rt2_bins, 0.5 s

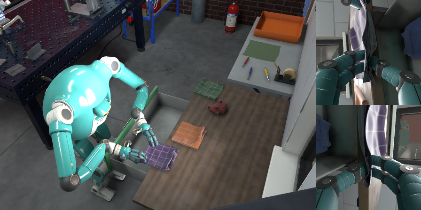R 476 -133 794, 94 16 -30, 29 5 95, 0, tips 0 -8 143, 12 8 145, -12 9 145. L 484 -17 794, 78 -56 -30, -25 16 -95, 0, tips 0 9 144, 12 -8 145, -12 -9 146. Base. Camera 958 -872 2078, -32 64 -70, 91 42 -4

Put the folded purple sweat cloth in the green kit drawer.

0 130 129 149 128 164 129 255 128 128 128 128 128 128 128 128 128 128 129 149 129 164 127 255 128 128 128 128 128 128 128 128 128 128 128 128
